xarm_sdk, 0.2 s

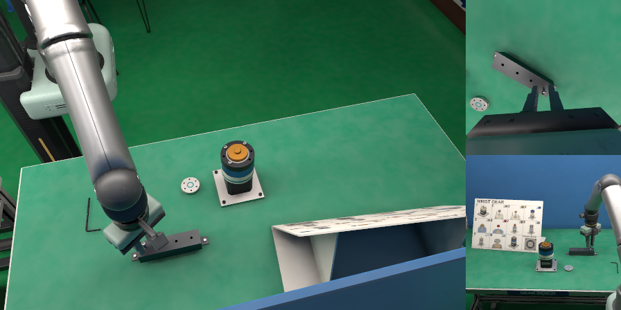R 177 -574 62, 0 0 -100, -79 -61 0, 21. Camera 291 -962 827, 13 60 -79, 97 -23 -2
arm.set_servo_cartesian([177.3, -574.0, 61.9, -179.8, 0.1, -52.6])
arm.set_gripper_position(158)

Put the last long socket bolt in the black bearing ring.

arm.set_servo_cartesian([177.4, -574.0, 62.0, -179.8, 0.1, -52.6])
arm.set_gripper_position(0)
